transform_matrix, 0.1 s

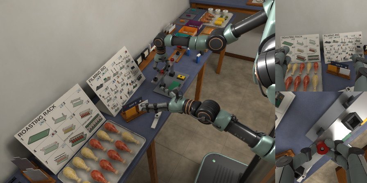R 625 -185 166, -1 0 -100, -73 -68 1, 14, tips 0 -16 143, 12 15 145, -12 16 145. L 452 238 383, 98 -7 -18, -10 -99 -11, 126, tips 0 75 145, 12 -74 147, -12 -74 147. Base. Camera 157 747 1000, 43 -58 -69, -86 -51 -11
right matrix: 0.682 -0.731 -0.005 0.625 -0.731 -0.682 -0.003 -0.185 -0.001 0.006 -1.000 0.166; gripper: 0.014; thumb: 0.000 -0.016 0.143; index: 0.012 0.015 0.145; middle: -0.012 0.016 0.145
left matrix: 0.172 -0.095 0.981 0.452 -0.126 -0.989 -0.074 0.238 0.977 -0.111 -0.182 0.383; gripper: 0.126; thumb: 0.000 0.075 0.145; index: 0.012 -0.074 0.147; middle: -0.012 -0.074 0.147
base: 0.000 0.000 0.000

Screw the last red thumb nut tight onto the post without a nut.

right matrix: 0.545 -0.839 0.001 0.625 -0.838 -0.545 -0.007 -0.185 0.006 0.003 -1.000 0.167; gripper: 0.000; thumb: 0.000 0.015 0.126; index: 0.012 -0.011 0.132; middle: -0.012 -0.010 0.132
left matrix: 0.171 -0.095 0.981 0.452 -0.125 -0.989 -0.074 0.238 0.977 -0.110 -0.181 0.383
